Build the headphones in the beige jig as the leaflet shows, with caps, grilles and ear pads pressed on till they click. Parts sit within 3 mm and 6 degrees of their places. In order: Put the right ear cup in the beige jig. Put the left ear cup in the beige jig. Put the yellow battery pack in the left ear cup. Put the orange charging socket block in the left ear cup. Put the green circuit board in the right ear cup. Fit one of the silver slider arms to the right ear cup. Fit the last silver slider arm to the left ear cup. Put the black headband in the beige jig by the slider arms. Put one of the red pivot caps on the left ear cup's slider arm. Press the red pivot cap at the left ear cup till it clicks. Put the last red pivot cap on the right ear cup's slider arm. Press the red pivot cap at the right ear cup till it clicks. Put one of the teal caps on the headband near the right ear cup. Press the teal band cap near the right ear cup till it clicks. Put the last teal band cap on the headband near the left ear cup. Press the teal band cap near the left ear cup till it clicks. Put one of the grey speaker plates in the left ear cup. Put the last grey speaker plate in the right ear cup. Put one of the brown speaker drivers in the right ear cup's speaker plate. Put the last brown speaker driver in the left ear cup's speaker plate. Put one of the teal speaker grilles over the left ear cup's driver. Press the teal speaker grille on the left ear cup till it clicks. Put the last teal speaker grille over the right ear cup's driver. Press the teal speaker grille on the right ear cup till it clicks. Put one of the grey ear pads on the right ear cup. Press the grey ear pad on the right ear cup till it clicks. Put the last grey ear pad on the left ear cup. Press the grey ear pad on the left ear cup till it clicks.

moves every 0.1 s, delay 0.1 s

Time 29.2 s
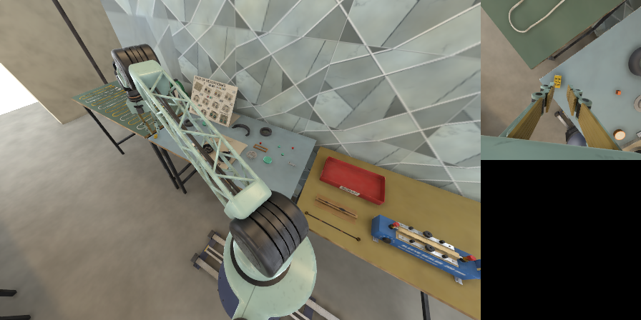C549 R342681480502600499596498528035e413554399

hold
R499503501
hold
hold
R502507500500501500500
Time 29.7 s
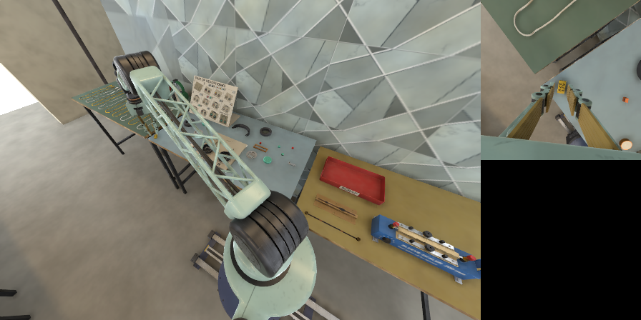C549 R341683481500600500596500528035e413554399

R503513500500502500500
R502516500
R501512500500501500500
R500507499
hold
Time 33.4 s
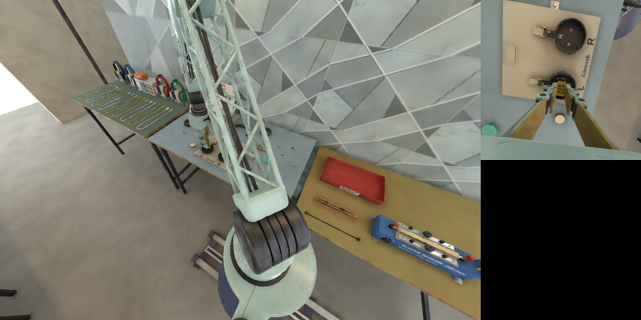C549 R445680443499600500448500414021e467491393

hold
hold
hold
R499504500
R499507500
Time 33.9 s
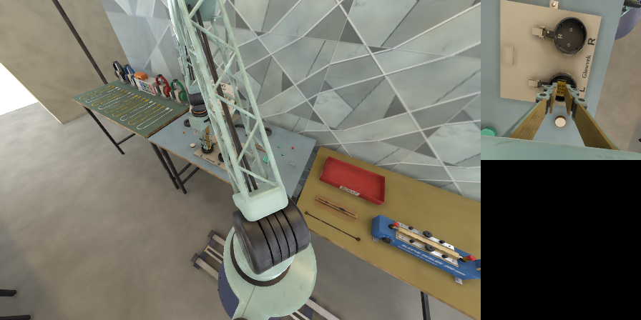C549 R445681443500600500449500414021e467492394

R499509501
R500509500
R500508500
R500506500
R500503500
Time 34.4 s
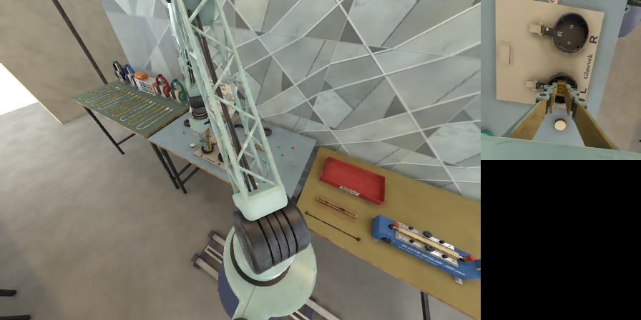C549 R445685443500600500449500414021e466495396

hold
hold
R500501500500500500510
R500501500500500500504
hold
hold
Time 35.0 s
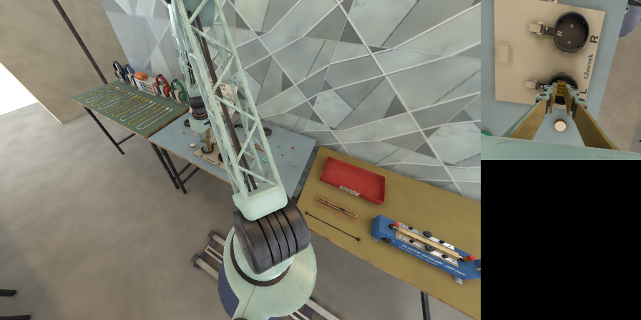C549 R445685443500600500449500414029e466495396

hold
hold
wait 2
R500495501
R499488501
R495478505500498499500
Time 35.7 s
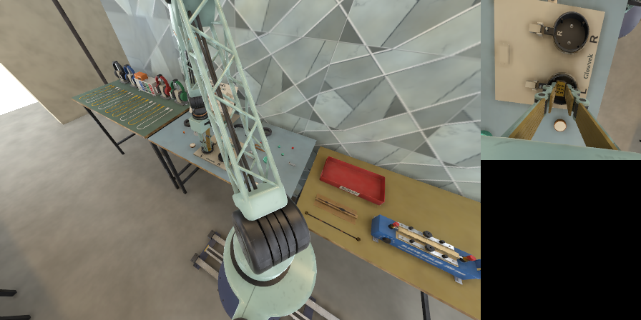C549 R445684443500600500449500414026e466493395

R489474510500494499500
R477480522499488498500
R466490532498483496500
R458499541498479495500
R456502543499477495500
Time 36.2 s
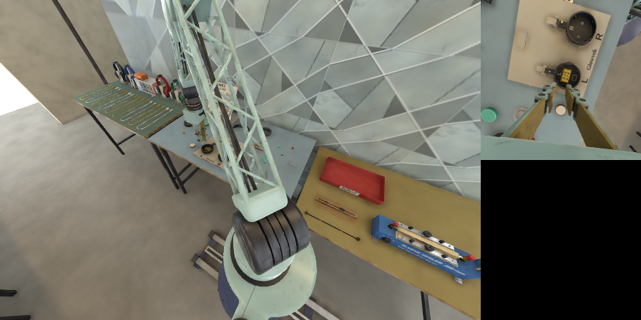C549 R434675454504600498466500406026e459496394

R455502544500477496500
R454504545501477496500
R454505544502477496500
R456506543502477496500
R459507540503478496500
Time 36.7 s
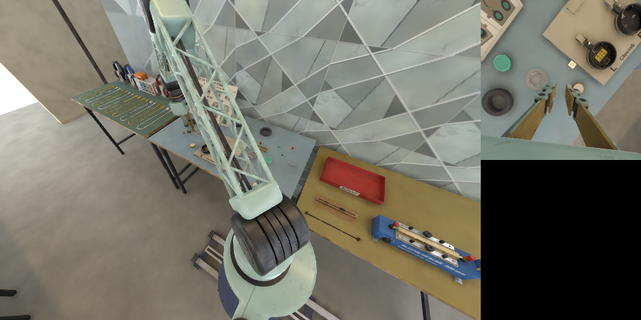C549 R411676476514599499507498400026e443517402

R463508537503481497500
R469509530504484498500
R476511524504488499500
R486511513503492500500
R494510506
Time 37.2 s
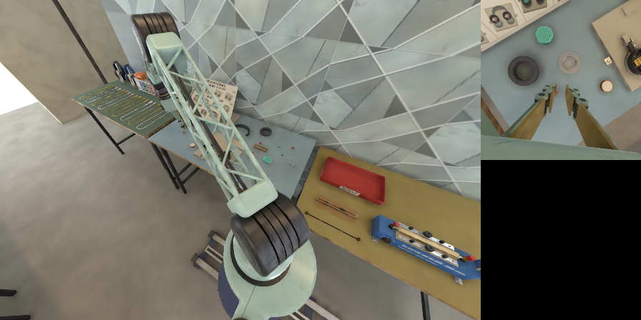C549 R395680492519598505535498406026e434533406

R499507502
hold
hold
hold
R500507500
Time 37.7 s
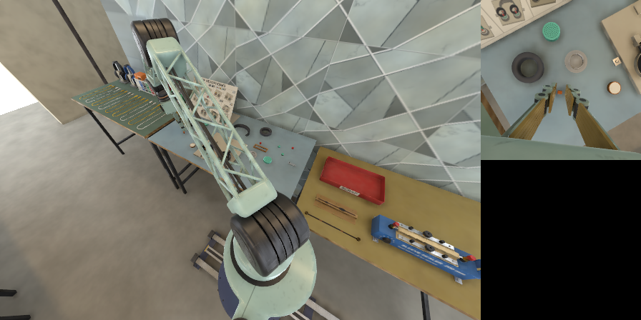C549 R394682493518598507536500407026e433533406

R500514500
R500517500
R499513500
R499507500
hold
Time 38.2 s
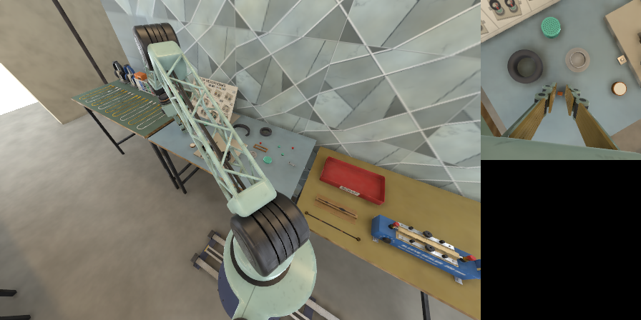C549 R394688493518598507536500407026e432538407

hold
R500499500500501500484
hold
R500500500500500500500
hold
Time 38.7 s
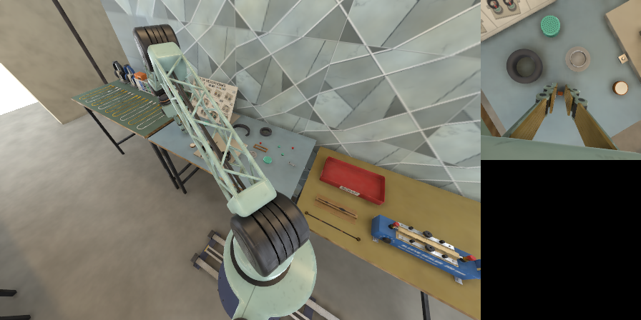C549 R394688493518598507536500407013e432538407

hold
hold
R500494500
R502488498
R509481490500497500500
R518479481500493500500
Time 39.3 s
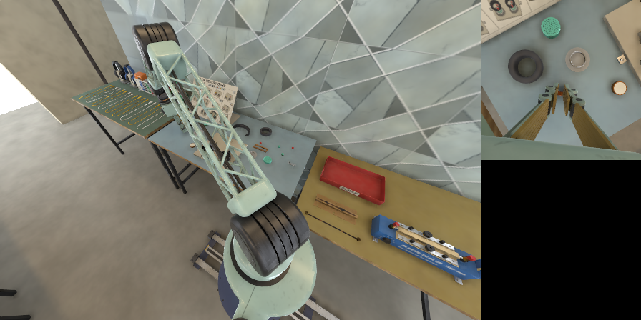C549 R394685492518598507536500407013e434533405

R527480471500489500500
R533484464499488500500
R537490458498486499500
R540491455498485498500
R543494454498484498500
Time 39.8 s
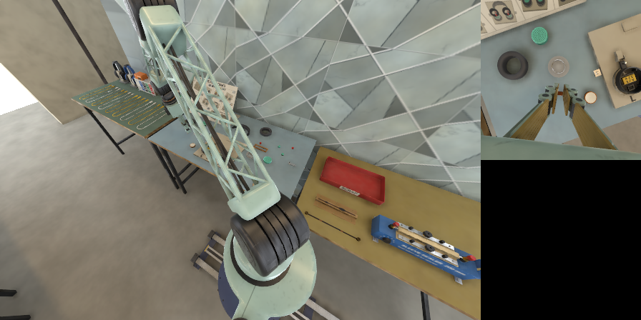C549 R410677475514598513556503417013e443506394

R544495453497484498500
R543495454497485498500
R541496456497486498500
R538498459498486498500
R535501464498487498500
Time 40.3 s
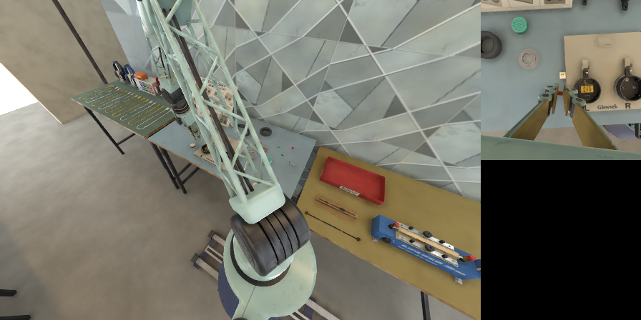C549 R431674451511598517577502437013e454489385

R529506471498490498500
R522510479498493499500
R512512488
R504511495
R500507500499500499500
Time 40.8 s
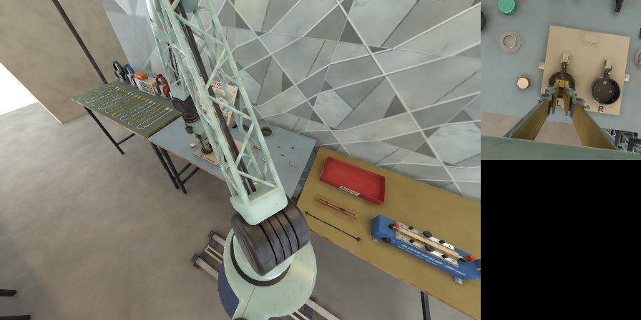C549 R443678439509598517586501448013e458487385

hold
hold
hold
R500504500
R500508500
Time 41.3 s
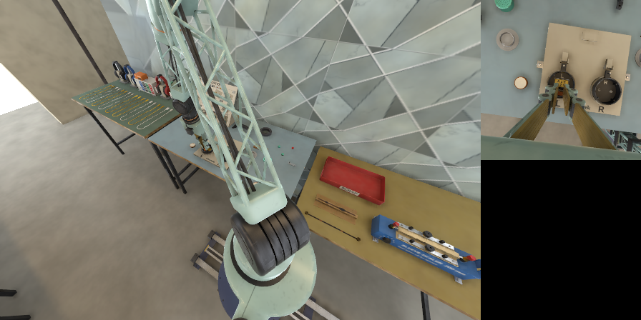C549 R443679439510598516586500448013e457488385

R500511500
R500510499
R500508500
R500506500
R500503500
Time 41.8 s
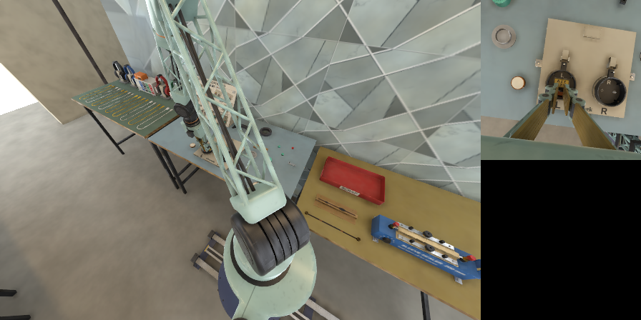C549 R443684439510598516586500448013e456491388

hold
hold
R500501500500500500510
R500501500500500500504
hold
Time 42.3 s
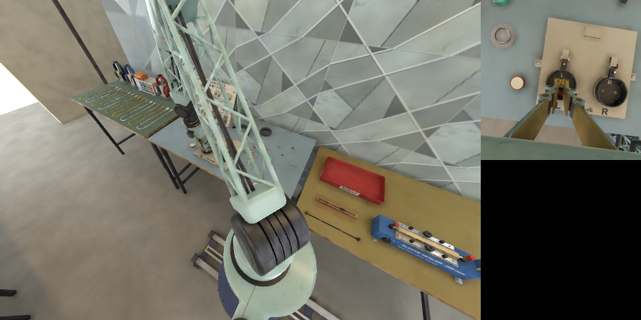C549 R443684439510598517586500448015e456491388

hold
hold
hold
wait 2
R500495500
R500490500
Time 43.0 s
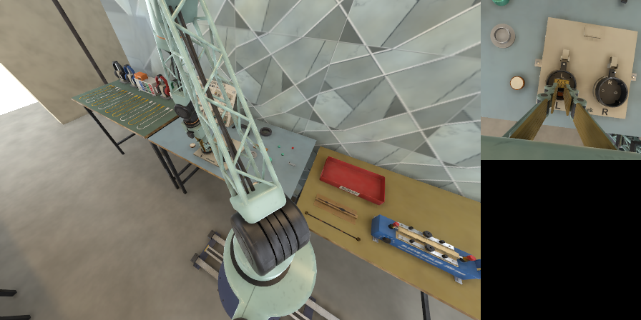C549 R443684439510598517586500448017e456491388

R500483500
R500481500
R500484500
R500489500
R500496500
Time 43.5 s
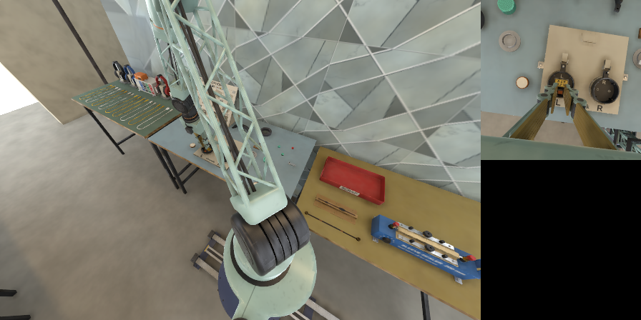C549 R442676439509598517586501448018e458485383

hold
hold
hold
hold
B498500500
B490500500
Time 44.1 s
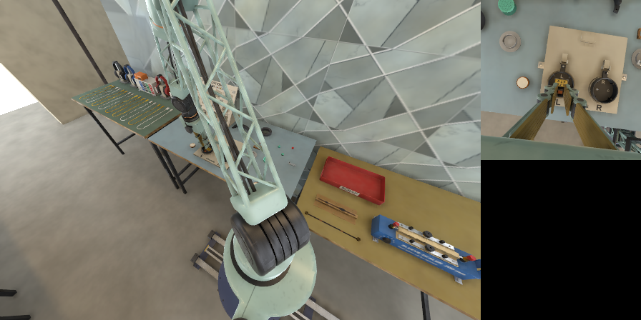C549 R443676439510598516586500448018e459485383

B478500500
B465501500
B455501499
B447500499
B441500499
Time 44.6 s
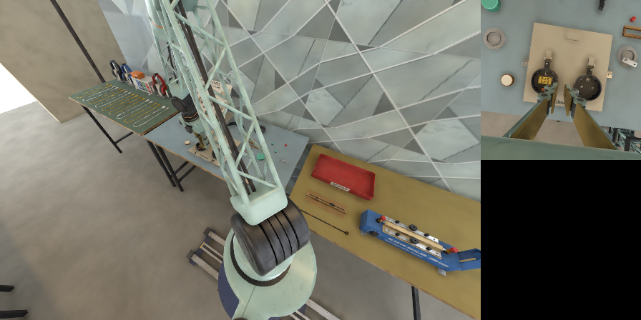C549 R443676439510598516586500448018e458485383

B437500500
B436500500
B438501500
B442501499
B448500499
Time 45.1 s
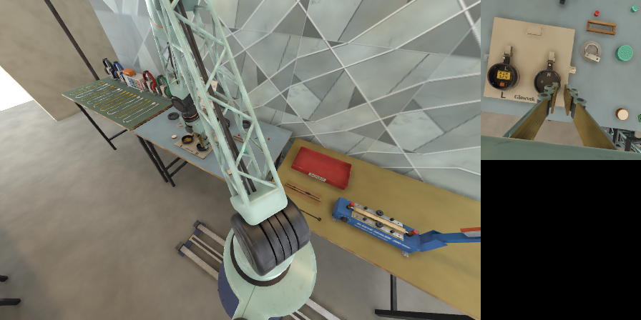C549 R442675439509598517586501448018e458485383

B456500499
B466500500
B478500500
B490500500
hold
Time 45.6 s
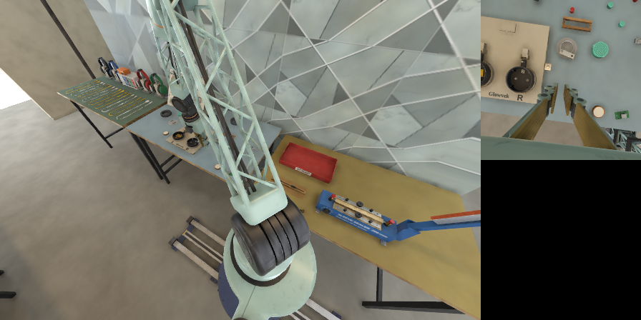C549 R442675439509598517586501449018e458485383

hold
hold
hold
hold
R501495499500498500500
R504491496500495500509
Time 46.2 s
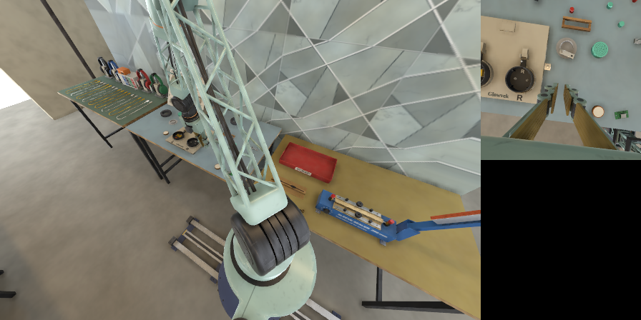C549 R443676439510598517586500449018e459484382

R510491489499487501500
R516495483498479501500
R520498479497475501500
R521500478497474501500
R519502480497476500500
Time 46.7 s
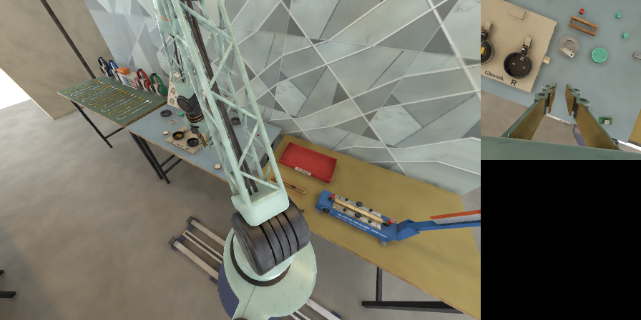C549 R449672432503599516598501478027e467478380

R517503483497479500500
R514504485497482499500
R514503485497483499500
R512503486498484499500
R512502487498485499500
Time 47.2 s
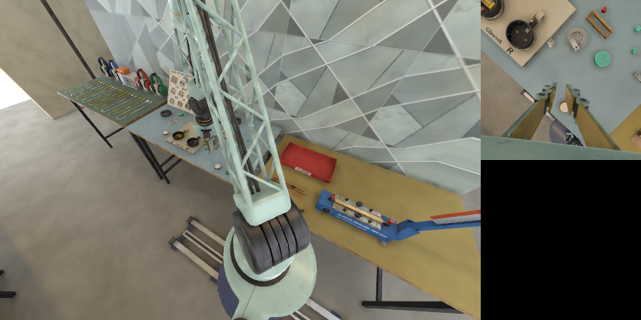C549 R458673423498599513599500515027e474476381

R511503489498486499500
R510503488498487499500
R510502489498487499500
R510501489498487500500
R511502488497486500500
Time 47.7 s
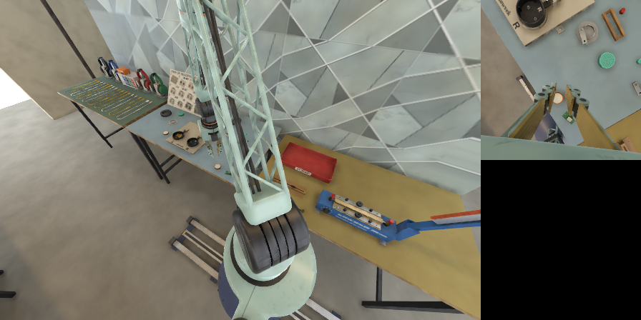C549 R463674417497599510592499538027e477476381

R512503487497485499500
R512503487498483499500
R512503487498483499500
R514504485498482499500
R517505482498479499500
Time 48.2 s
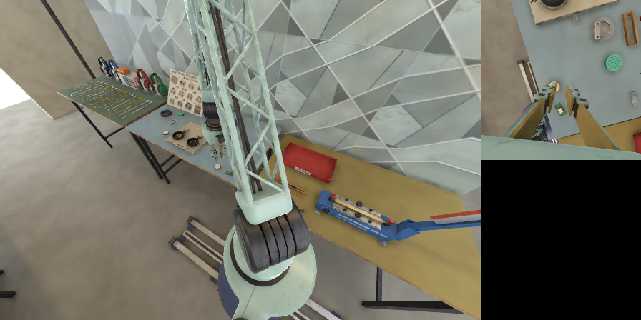C549 R469675411496600506578499563027e481476383

R519506480498477499500
R517506482498479499500
R514506485499483499500
R512506486499485498500
R512507486499486498500
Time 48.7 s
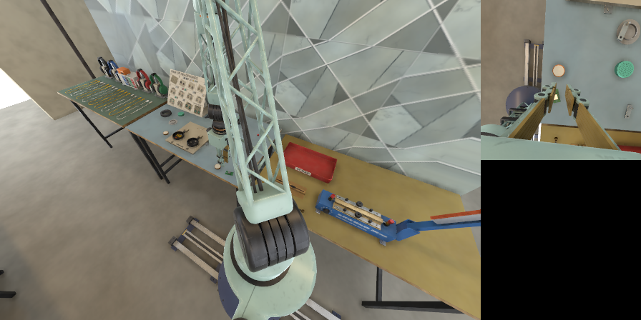C549 R477677403498600502551500586027e485476384

R509506489499489499500
R505505492499493500500
hold
R502503498500500500500
hold
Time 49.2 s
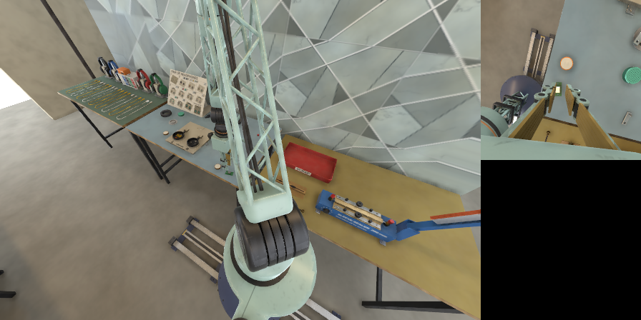C549 R480679399499600500538500592027e485477386

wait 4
R500500500500500500500
hold
R500500500499500499500
hold
R502501499499499499500
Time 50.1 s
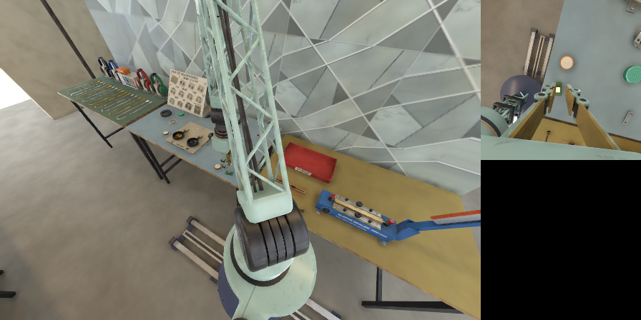C549 R480679399499600500539500592027e485477386

R503503497500497499500
R503505495500495499500
R504507494500493499500
R506507494500493500500
R505506495500494500500
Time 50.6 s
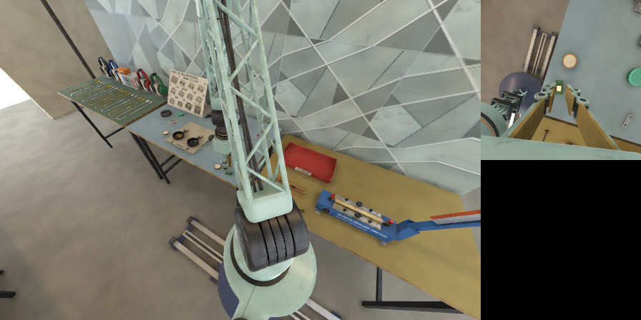C549 R482681397500600500531500595027e485479388

R503504496500496500500
hold
hold
hold
hold
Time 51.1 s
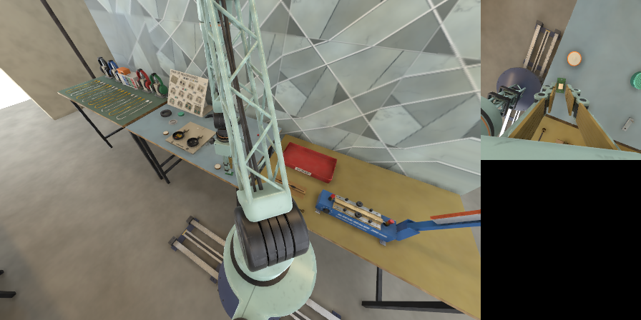C549 R483683396501600500526500596027e485480389

R500507500
R500514500
R500517500500500500500
R500514500
R500507500
hold
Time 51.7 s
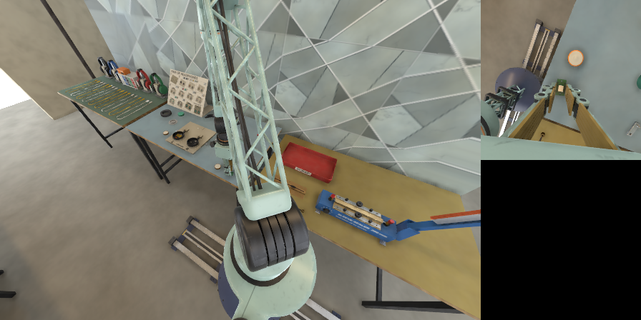C549 R483689396501600500526500596027e483487395

hold
R500500500500500500483
hold
hold
hold
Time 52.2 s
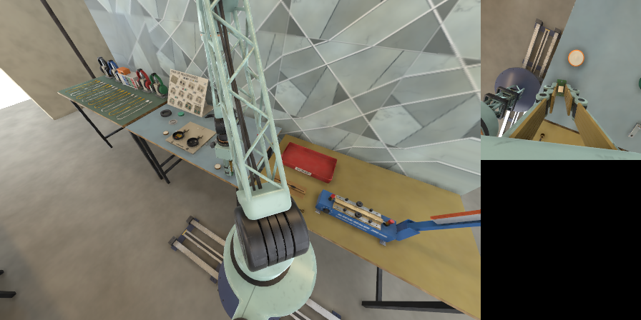C549 R483689396501600500526500596013e483487395

hold
hold
R499493500
R497487502501500501500
R488482511501502501500
R478483522500503501500
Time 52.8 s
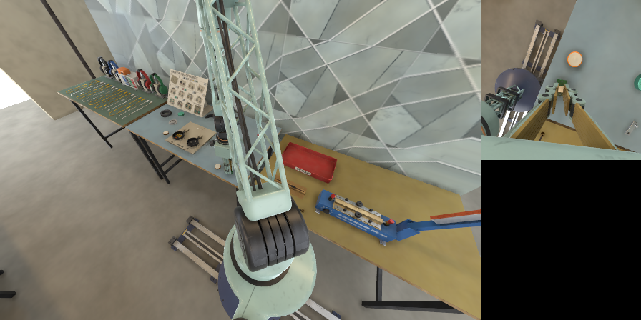C549 R481685398500600501528499596013e483482391

R467485531499504500500
R461489536500504500500
R456491542501505500500
R454493543501505501500
R452495545501505502500
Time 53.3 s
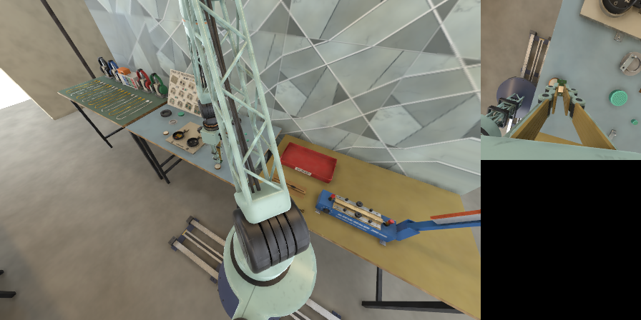C549 R462679417502600499535500594013e473481386

R451495545501506502500
R451495545502506502500
R451495545502506502500
R452496544502505502500
R454498543502505502500
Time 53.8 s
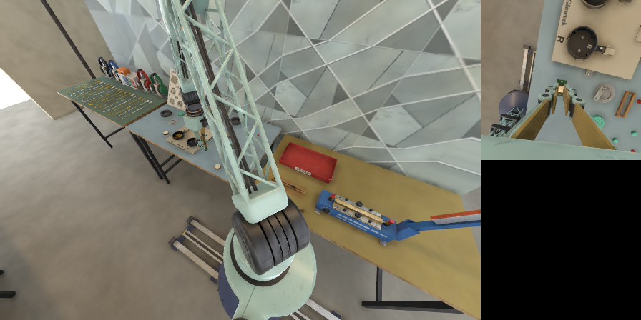C549 R436676440502600498545501589013e462489389

R458499540502505502500
R462501537502505502500
R468505530502503502500
R475509523502502502500
R487512513
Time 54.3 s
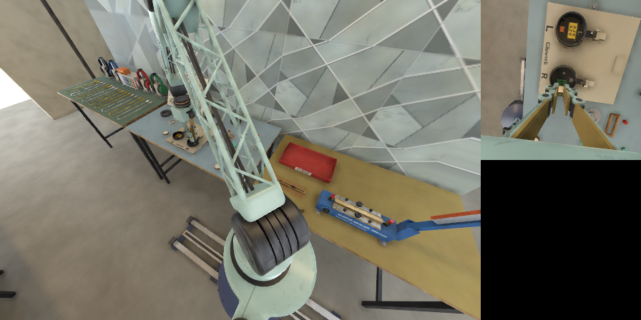C549 R418677458501600498551501586013e453500395

R496511505502501502500
R501508500
R501503499
hold
hold
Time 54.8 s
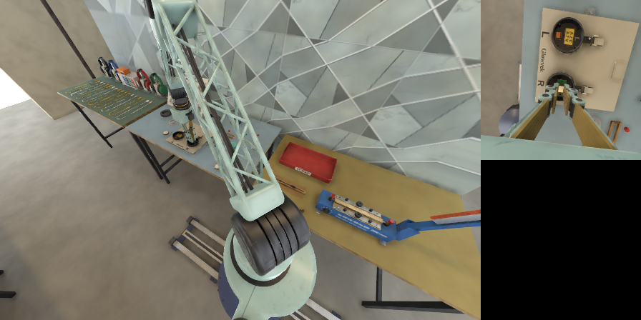C549 R417680459500600500552500586013e452502396

R500504500
R500508499
R500510500
R500509500
R500507500
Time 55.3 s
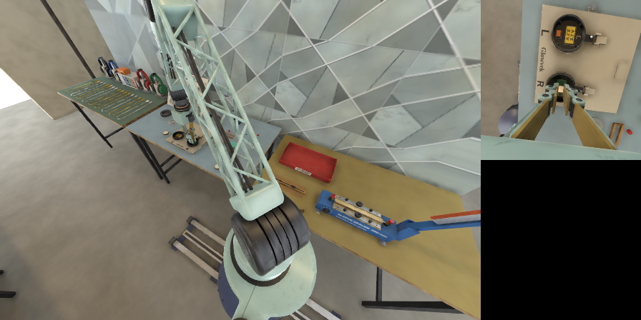C549 R417683459500600500552500586013e451504397

R500506500
hold
hold
R500501500500500500510
R500501500500500500506
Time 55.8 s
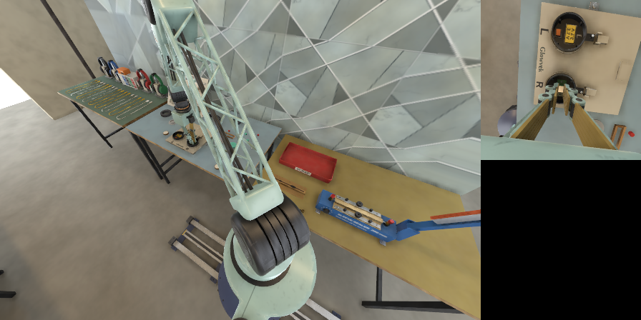C549 R417685459500600500552500586014e451505398

hold
hold
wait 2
R500494500
R502487500
R511479499
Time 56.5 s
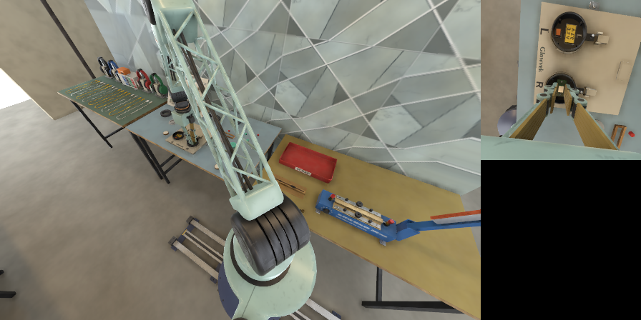C549 R417683459500600500552500586019e452503397

R522477499500500500510
R538483498
R550491496
R559497495
R562499496499501499500
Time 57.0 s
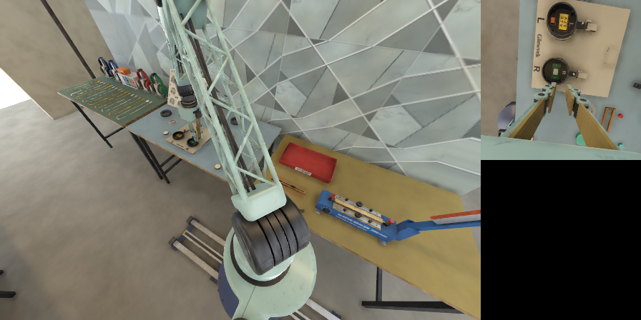C549 R434675457499600501552500586029e466493395

R564500496
R566501496
R566500495
R566501495
R565502495
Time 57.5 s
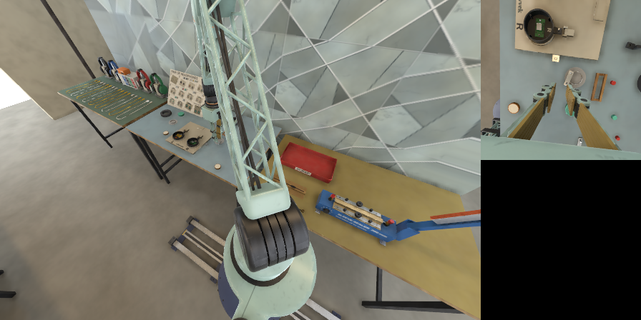C549 R468675455498600500552500585029e487488398

R565501495
R564501496
R562502496
R558503496
R553505496
